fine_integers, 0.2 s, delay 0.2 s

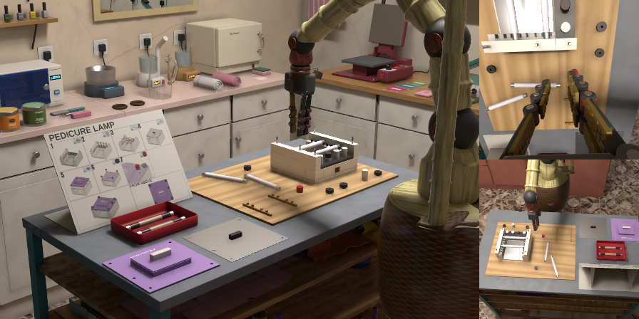R 602 -111 207, 1 1 -100, -99 13 -1, 29. Base. Camera -692 1731 844, 61 -73 -31, -77 -64 0
60173,-11148,20650,-20643,23494,-63,2867,0,0,0

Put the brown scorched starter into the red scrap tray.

57102,-22677,18352,-20712,23576,-141,2865,3,3,0
